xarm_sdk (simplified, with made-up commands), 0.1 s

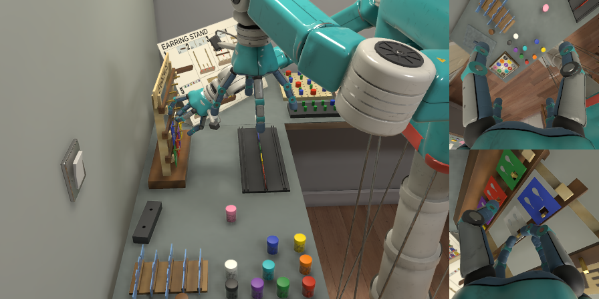R 623 -322 178, 77 -18 -61, 60 -14 79, 72, tips 0 -58 123, 1 0 118, 0 28 123, -30 0 123. L 457 120 428, 0 0 -100, 1 -100 0, 126, tips 0 73 123, 73 0 123, 0 -73 123, -73 0 123. Base. Camera 559 861 812, -5 -84 -54, -100 8 -3
right.set_servo_cartesian([622.7, -321.9, 178.1, 127.9, 0.0, 77.0])
right.set_gripper_position(484)
right.move_thumb(0.0, -57.6, 123.4)
right.move_index(0.7, 0.0, 118.5)
right.move_middle(0.0, 27.6, 123.3)
right.move_ring(-29.9, 0.0, 123.0)
left.set_servo_cartesian([456.8, 119.8, 427.9, 180.0, 0.1, 0.8])
left.set_gripper_position(850)
left.move_thumb(0.0, 72.7, 123.1)
left.move_index(72.8, 0.0, 123.1)
left.move_middle(0.0, -72.8, 123.1)
left.move_ring(-72.8, 0.0, 123.1)
base.move(0.0, 0.0, 0.0)

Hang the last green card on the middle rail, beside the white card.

right.set_servo_cartesian([594.8, -319.3, 185.2, 128.2, 0.0, 77.0])
right.set_gripper_position(485)
right.move_thumb(0.0, -57.4, 123.1)
right.move_index(1.1, 0.0, 118.7)
right.move_middle(0.0, 27.9, 123.4)
right.move_ring(-30.0, 0.0, 123.0)
